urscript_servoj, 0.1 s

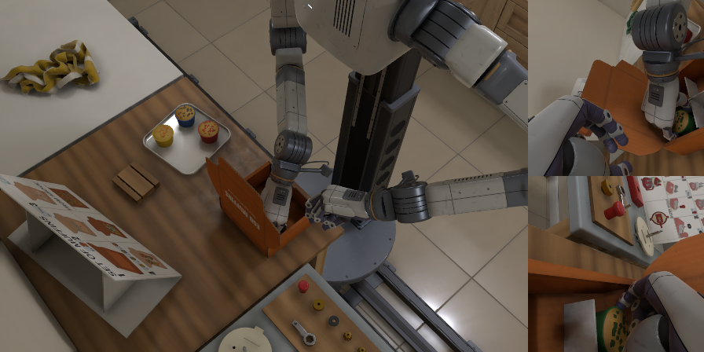R joints -5 0 -50 89 -33 -46 6, 379 83 818, 35 -22 -91, 65 75 7, 34, tips 15 13 124, 15 81 125, 6 44 67, -10 41 59, -21 41 54. L joints -37 74 -9 130 88 -10 -69, 338 222 1000, 43 -17 -89, -27 91 -31, 16, tips 15 -31 124, 24 -62 125, 6 -62 125, -10 -40 66, -21 -39 60. Torso joints 876. Base. Camera 830 613 2164, -34 -41 -85, -76 65 0
servoj([-0.0956, -0.0061, -0.8738, 1.5555, -0.5675, -0.8073, 0.1069]) # right
rq_move(164) # right
set_thumb([0.015, 0.013, 0.124]) # right
set_index([0.015, 0.081, 0.125]) # right
set_middle([0.006, 0.044, 0.067]) # right
set_ring([-0.010, 0.041, 0.059]) # right
set_little([-0.021, 0.041, 0.054]) # right
servoj([-0.6454, 1.2990, -0.1588, 2.2725, 1.5278, -0.1776, -1.1970]) # left
rq_move(213) # left
set_thumb([0.015, -0.031, 0.124]) # left
set_index([0.024, -0.062, 0.125]) # left
set_middle([0.006, -0.062, 0.125]) # left
set_ring([-0.010, -0.040, 0.066]) # left
set_little([-0.021, -0.039, 0.060]) # left
set_torso([0.876])
set_base([0.000, 0.000, 0.0000])

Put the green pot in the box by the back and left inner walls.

servoj([-0.0955, -0.0050, -0.8735, 1.5549, -0.5668, -0.8065, 0.1071]) # right
rq_move(160) # right
set_thumb([0.015, 0.011, 0.124]) # right
set_index([0.015, 0.083, 0.125]) # right
set_middle([0.006, 0.044, 0.068]) # right
set_ring([-0.010, 0.041, 0.060]) # right
servoj([-0.6442, 1.2985, -0.1591, 2.2728, 1.5253, -0.1787, -1.1940]) # left
rq_move(212) # left
set_index([0.024, -0.063, 0.125]) # left
set_middle([0.006, -0.063, 0.125]) # left
set_ring([-0.010, -0.040, 0.065]) # left
set_base([0.000, 0.000, 0.0003])
